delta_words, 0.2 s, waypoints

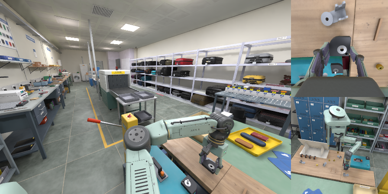R 324 472 378, 0 100 0, 49 0 -87, 57. Base. Head 37 17. Camera 534, 0 29 96, 100 0 0

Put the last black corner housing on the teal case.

R left 81 up 18 away 56 tipaway 0 close 13 B500500500
